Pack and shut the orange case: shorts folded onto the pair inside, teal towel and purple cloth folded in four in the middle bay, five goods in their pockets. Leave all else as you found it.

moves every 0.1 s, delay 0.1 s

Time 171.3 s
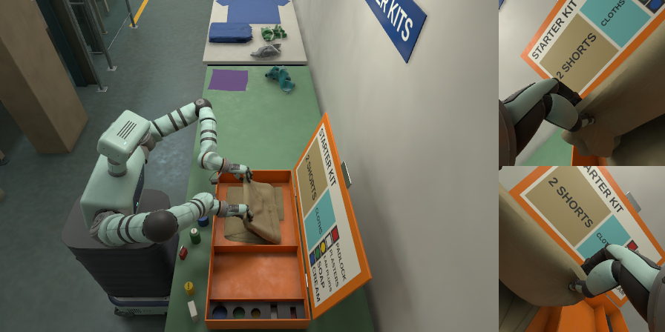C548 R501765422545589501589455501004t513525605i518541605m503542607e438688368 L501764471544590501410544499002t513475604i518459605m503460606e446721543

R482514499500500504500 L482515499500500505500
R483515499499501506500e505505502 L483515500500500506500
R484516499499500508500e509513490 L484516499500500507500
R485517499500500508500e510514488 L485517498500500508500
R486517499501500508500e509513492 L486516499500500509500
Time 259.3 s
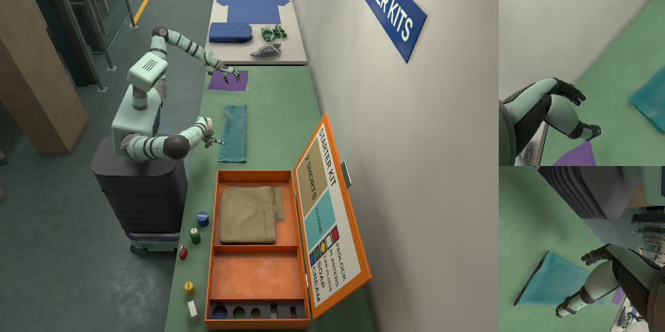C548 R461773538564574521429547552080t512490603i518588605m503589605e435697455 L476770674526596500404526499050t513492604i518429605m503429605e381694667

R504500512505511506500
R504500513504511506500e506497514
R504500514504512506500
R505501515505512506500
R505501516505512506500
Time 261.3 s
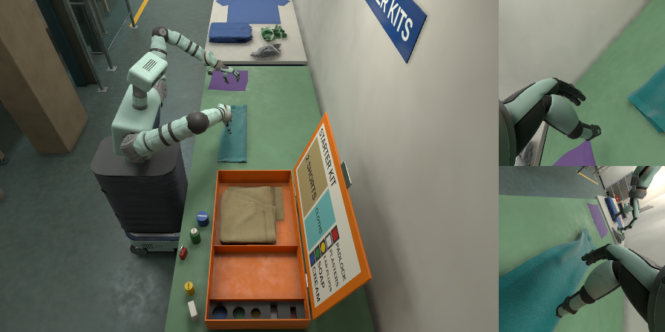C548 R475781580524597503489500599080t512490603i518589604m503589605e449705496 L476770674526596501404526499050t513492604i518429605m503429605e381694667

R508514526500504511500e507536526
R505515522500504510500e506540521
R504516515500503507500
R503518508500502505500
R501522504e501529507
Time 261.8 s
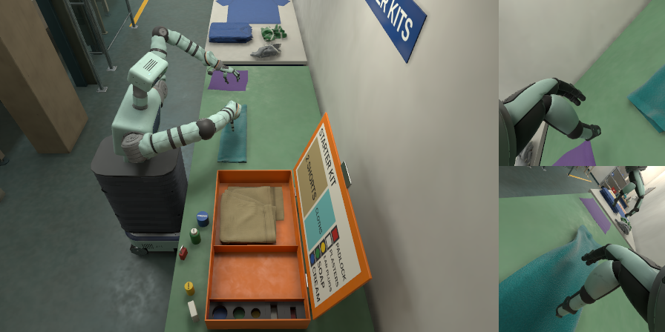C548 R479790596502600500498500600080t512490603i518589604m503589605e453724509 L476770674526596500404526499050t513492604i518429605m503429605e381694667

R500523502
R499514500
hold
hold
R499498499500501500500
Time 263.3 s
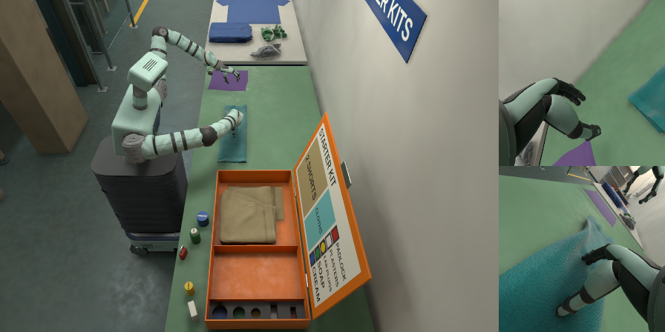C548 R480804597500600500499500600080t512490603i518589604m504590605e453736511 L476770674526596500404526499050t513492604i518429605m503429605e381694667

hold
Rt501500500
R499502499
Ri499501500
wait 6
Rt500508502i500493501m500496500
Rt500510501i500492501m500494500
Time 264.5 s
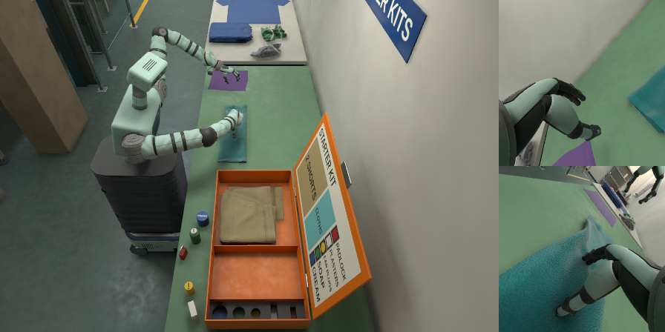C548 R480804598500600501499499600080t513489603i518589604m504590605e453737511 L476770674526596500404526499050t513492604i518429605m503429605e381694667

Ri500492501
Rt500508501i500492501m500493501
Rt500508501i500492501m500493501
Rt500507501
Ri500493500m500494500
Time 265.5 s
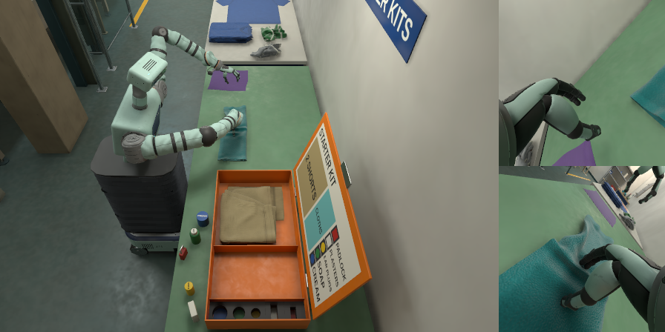C548 R480804598500600500499500600061t512502604i517575605m504577604e453736511 L476770674526596500404526499050t513492604i518429605m503429605e381694667

Rt501507501i500493501m500495501
Rt500507501m500495501
Rm500495500
Rm500495500
Rt500503500i500496500m500495500
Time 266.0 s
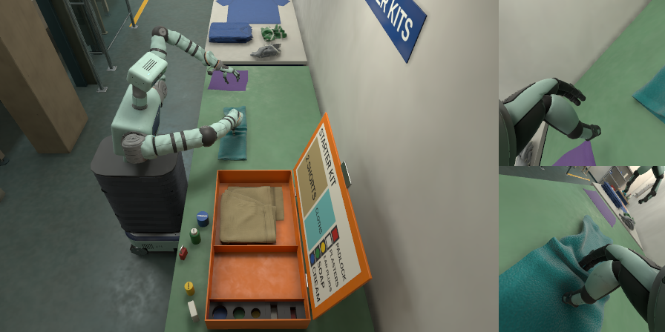C548 R480804598500600501499499600052t512506605i517570606m504571605e453736511 L476770674526596500404526499050t513492604i518429605m503429605e381694667

R499502499
Ri500496500m500495501
Rt500504500i500495500
Ri500495500m500495500
Ri500495500m500494500
Rt500504500i500494500m500494500
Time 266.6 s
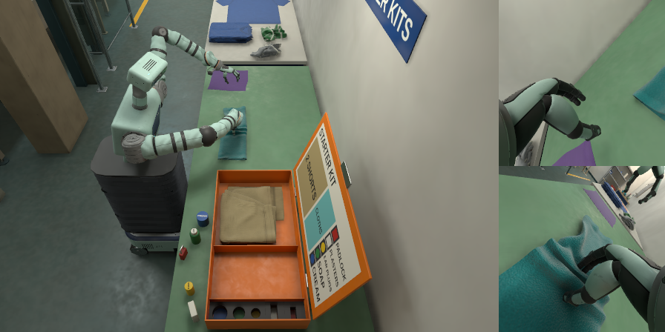C548 R480804598500600501499499600044t512508605i517565606m504565605e453736511 L476770674526596500404526499050t513492604i518429605m503429605e381694667

Rt501504500i500493500m500495500
Rt501505500i500493500m500494500
Ri500493500m500495500
Rt500505500i500492500m500495500
R498502498t500505500i500492499m500495500
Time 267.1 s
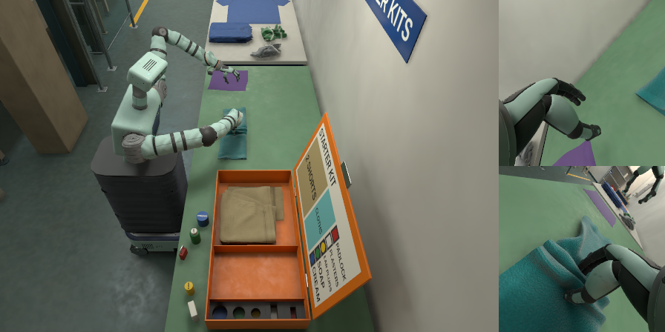C548 R480804598500600501499499600036t512510605i517558606m504559605e453736511 L476770674526596500404526499050t513492604i518429605m503429605e381694667

Rt500506500i500492499m500495500
Rt501506500i500492499m500495500
Rt501507500m500495500
Rt501507500i500493500m500495500
Rt500508500i500493500m500495500
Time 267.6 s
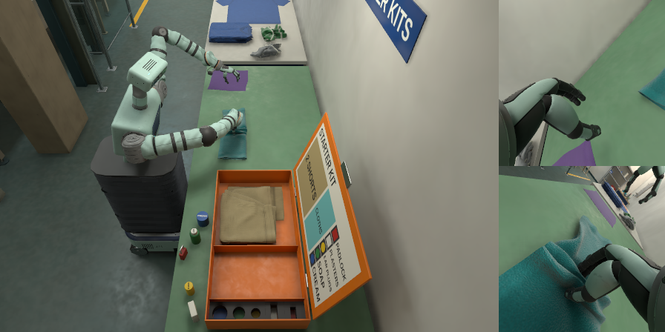C548 R479804598500600500499500600026t512513605i518550606m504552605e453736511 L476770674526596500404526499050t513492604i518429605m503429605e381694667

Rt500509499i500492499m500495500
Rt500504500i500491498m500495500
Ri500495499m500494500
Rt501503499m500494500
Rm500494499
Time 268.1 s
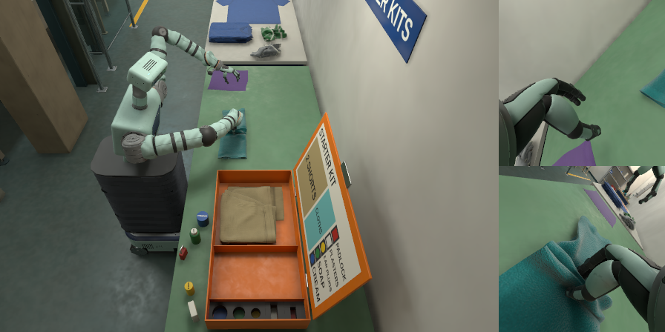C548 R479803598500600500499500600017t512515605i518544606m504546606e453736511 L476770674526596500404526499050t513492604i518429605m503429605e381694667

Rm500496499
Rt502524494i498486494m500494496
Rt504539486i497477487m501490493
Rt506548477i496472482m501487491
Ri495475483
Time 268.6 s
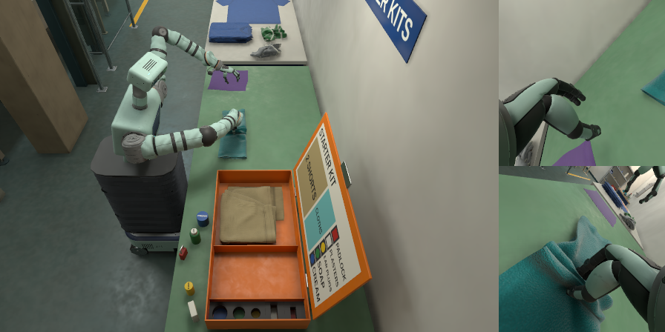C548 R479804598500600500499500600009t512518604i519539605m503542604e453736511 L476770674526596500404526499050t513492604i518429605m503429605e381694667

Rt506545478i495473482m502487493
R499502499t506544477
Rt507544477i495472481m501486492
Rt507545477m502484492
Rt507545476m502484491
hold
Rt507546476m502484491
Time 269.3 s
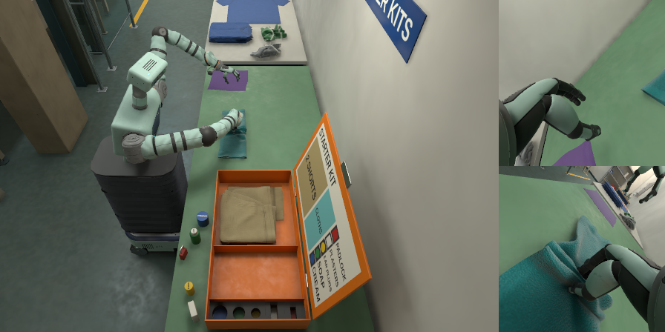C548 R479804597500600500499500600007t512521604i518540605m503541605e453736511 L476770674526596500404526499050t513492604i518429605m503429605e381694667

hold
hold
Rt507546475m502484490
hold
hold
R499502499
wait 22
R499494498
R499485498
R499478498m502483490
R498474498
R498472498
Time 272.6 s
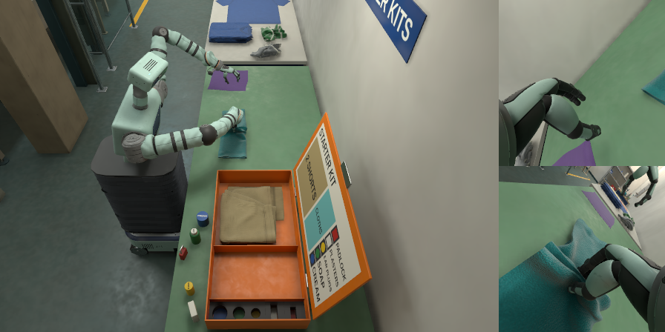C548 R480799597500600500499500600007t512521604i518540605m503541606e453733510 L476770674526597500404526499050t513492604i518429605m503429605e381694667

R499471497
R499470498e499486499
R499469498e498484499
R499469497
R498468497
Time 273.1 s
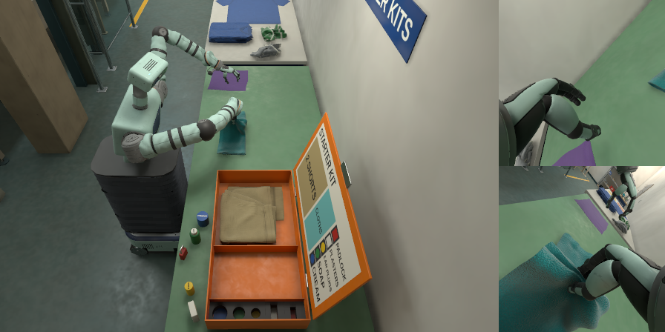C548 R480783597500600500499500600007t512521604i518540605m503541606e453723508 L476770674526596500404526499050t513492604i518429605m503429605e381694667

R499467497e499493498
R499467498e498492500 L498498499
R499468498500501501500e497490501
R499469498e498494501
R499470497500501500500e499496500
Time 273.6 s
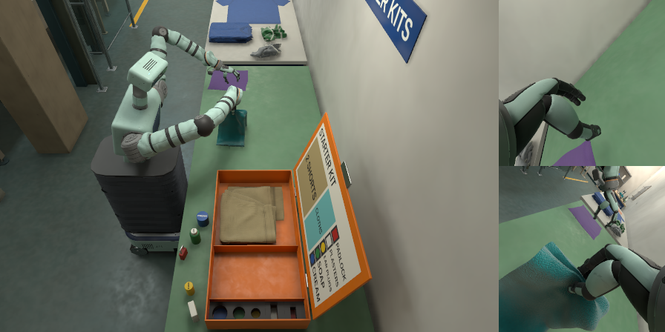C548 R480766596500600500500500600007t512521604i518540605m503541606e451716506 L476770674526596500404526499050t513492604i518429605m503429605e381694667

R499471497e497492501
R498473498500501500500e497493502
R498474498e498497502
R499477498500501500500
R499480498
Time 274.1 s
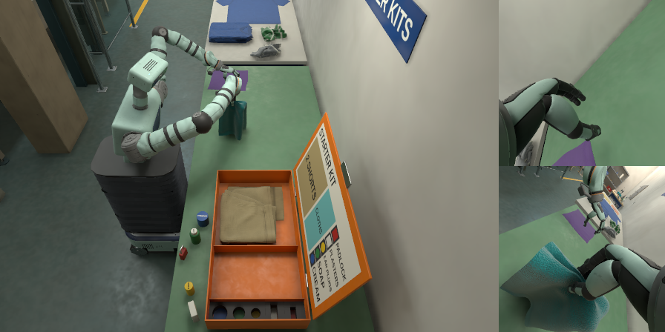C548 R480751595500600500502500600007t512521604i518540605m503541606e450712506 L476770674526596500404526499050t513492604i518429605m503429605e381694666

R499488498
R499495499
hold
hold
hold
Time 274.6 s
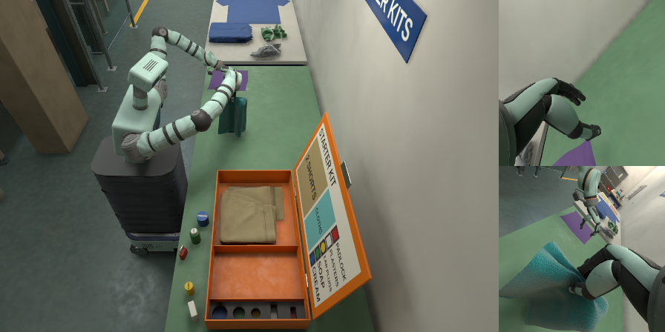C548 R480746595500600500502500600007t512521604i518540605m503541606e449710506 L476770674526596500404526499050t513492604i518429605m503429605e381694666

hold
hold
hold
hold
hold
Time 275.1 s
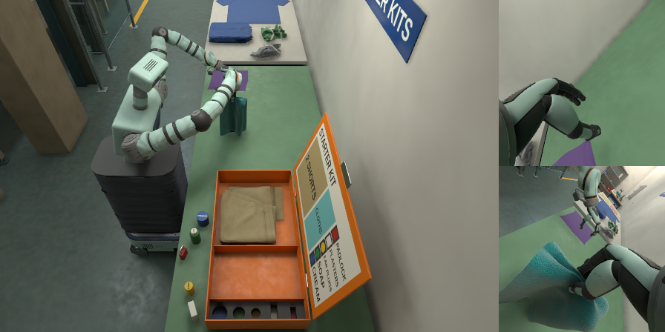C548 R480746595500600500502500600007t512521604i518540605m503541606e450710506 L476770674526596500404526499050t513492604i518429605m503429605e381694666

hold
hold
R500492495501504500500
R501486491501508499500
R501484489501510499500
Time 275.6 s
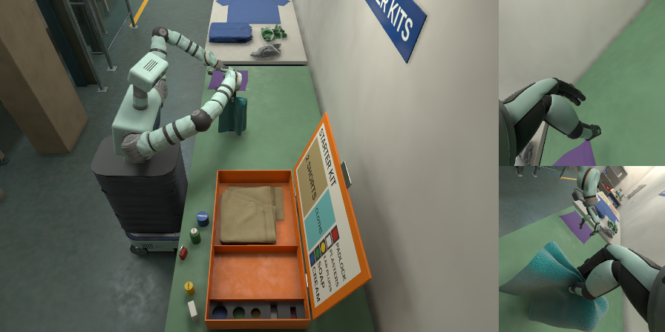C548 R480745595499600500503500600007t512521604i518540605m503541606e449709505 L476770674526596500404526499050t513492604i518429605m503429605e381694666

R502484488501511500500
R503483488502512500500
R502482488502512499500
R503483486501513499500t508546475
R504483486501513499500
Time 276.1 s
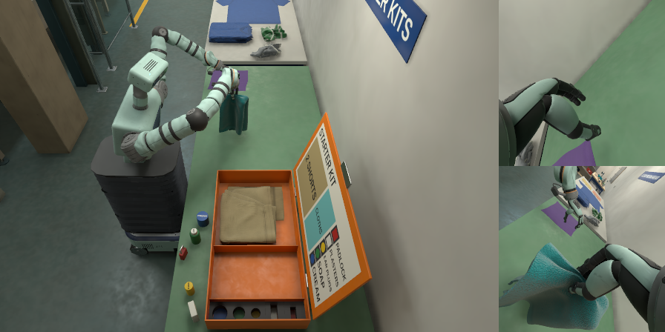C548 R482736589501600503526497597006t511521604i518540605m503541606e447701498 L476770674526596500404526499050t513492604i518429605m503429605e381694666

R504484485501514499500e491483490
R504485484502515500500e490482490
R505486484502515499500
R505488483501515499500m502482488
R506489482501515499500
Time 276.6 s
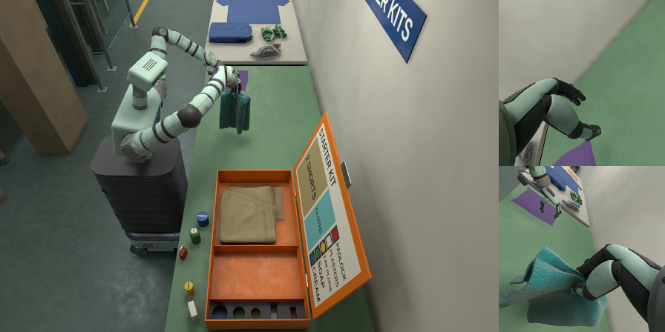C548 R485729582503600506548494587006t509522604i518540605m503542607e442692491 L476770674526596500404526499050t513492604i518429605m503429605e381694667

R506491482501515498500
R506492482501516498500i495473481
R506492482501516498500
R507492482501516497500
R507492481501516497500
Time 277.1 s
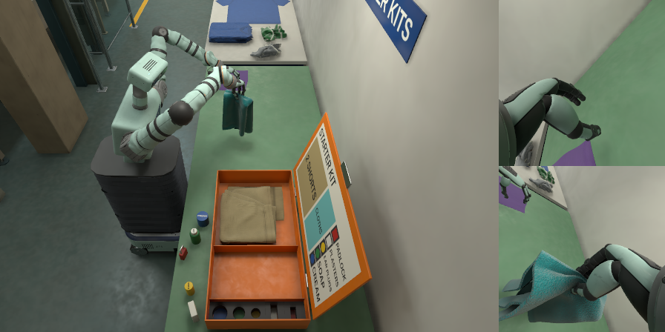C548 R489725572508599507572490569006t507522604i518539604m503543607e436684486 L476770674526596500404526499050t513492604i518429605m503429605e381694667

R507493481501515498500t512545476e488488501
R508494482500515498500
R508494482500515498500
R507494482501514498500
R507495482501514498500m502479487
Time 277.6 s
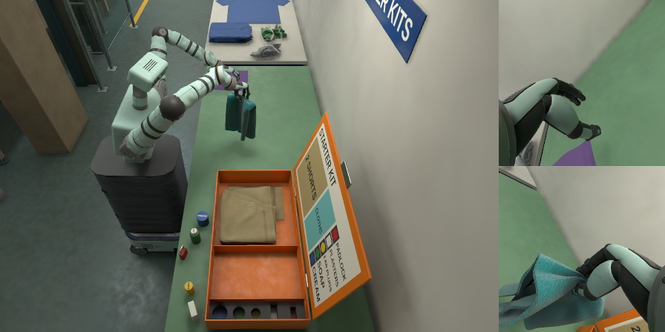C548 R495722563514599505588486545005t505523604i518539604m503544607e429677486 L476770674526596500404526499050t513492604i518429605m503429605e381694667

R507495483501514498500e497497502
R507496483501513498500i495474482e501501500
R508497484500512498500e501501501
R508497485500512498500e500499503
R506497485500511498500e502501502
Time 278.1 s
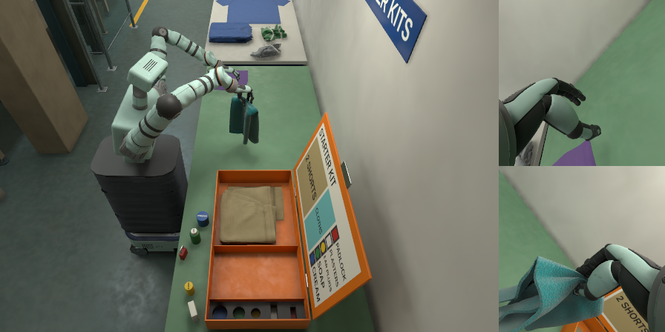C548 R500720553518598503597481518004t503524603i518538604m503544608e427675485 L476770674526596500404526499050t513492604i518429605m503429605e381694667

R505498486501510499500t515544476e504504499
R505498488501509499500e504504500
R503498492500506499500
hold
hold
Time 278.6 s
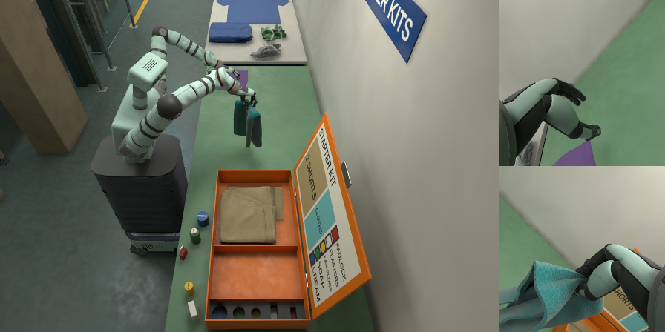C548 R504720546521598500598479501004t502524603i518537604m503544608e427676485 L476770674526596501404526499050t513492604i518429605m503429605e381694667

hold
hold
hold
hold
hold
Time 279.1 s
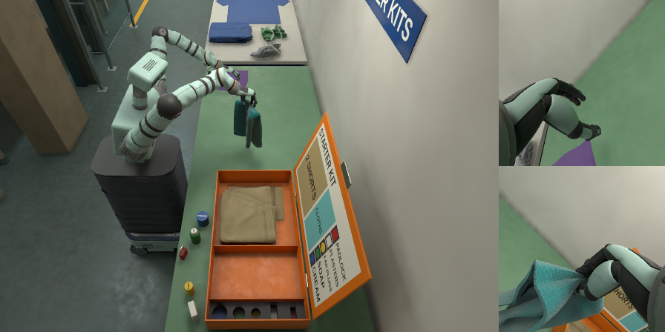C548 R504720546521598500598479500004t502524603i518537604m503544608e427676485 L476770674526596500404526499050t513492604i518429605m503429605e381694667

hold
hold
hold
hold
hold
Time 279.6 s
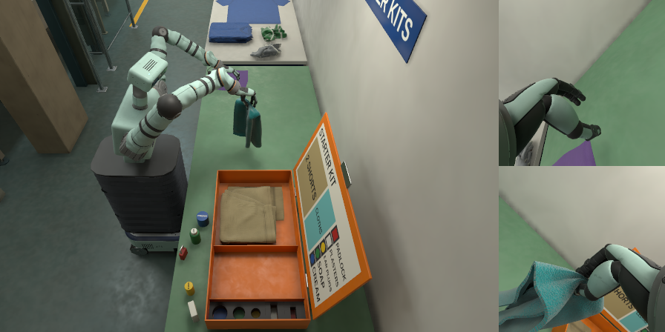C548 R504720546521598500598479500004t502524603i518537604m503544608e427676485 L476770674526596500404526499050t513492604i518429605m503429605e381694667

hold
hold
hold
hold
hold
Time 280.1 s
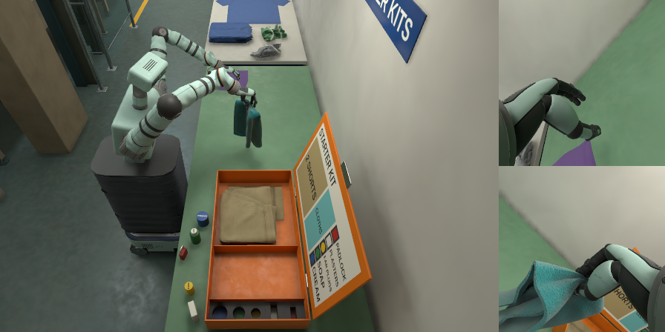C548 R504720546521598500598479500004t502524603i518537604m503544608e427676485 L476770674526596500404526499050t513492604i518429605m503429605e381694667

hold
hold
hold
hold
hold
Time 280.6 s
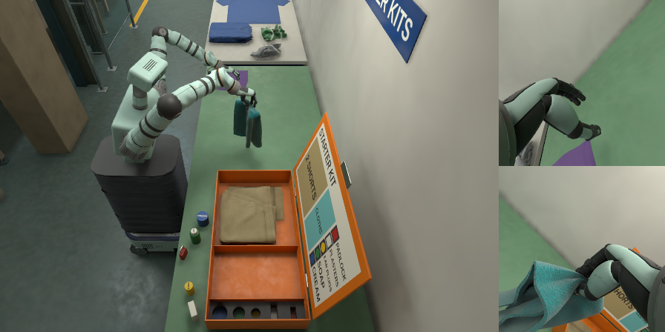C548 R504720546521598500598479500004t502524603i518537604m503544608e427676485 L476770674526596500404526499050t513492604i518429605m503429605e381694667

hold
B500499500
B500495500
R499498498 B500488500
B500480500
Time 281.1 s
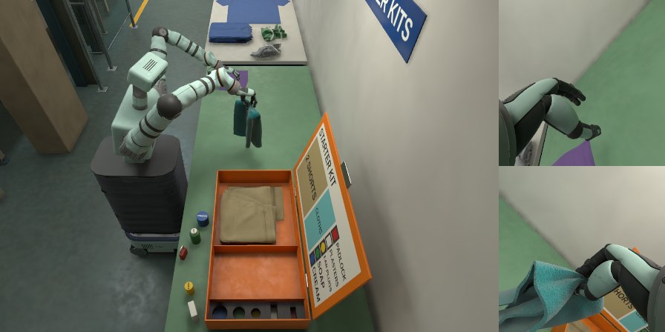C548 R504720546521598500598479501004t502524603i518537604m503544608e427676484 L476770673526596500404526499050t513492604i518429605m503429605e381694666

B500472500
B500465500
B500459499
B501453499
B501448500
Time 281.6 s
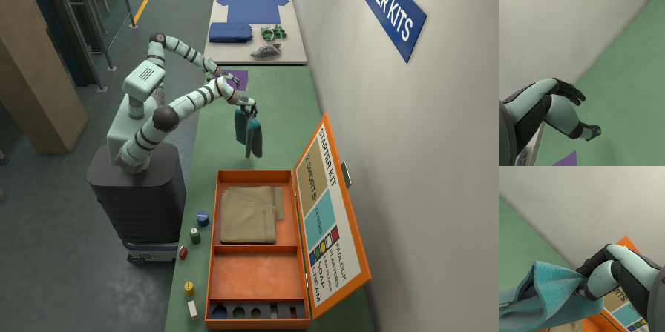C548 R504720526521598500598479500004t502524603i518537604m503544608e427676467 L476770653526596500404526499050t513492604i518429605m503429605e381693649

B500443500
B500439500
B501435500
B501433499
B500431499
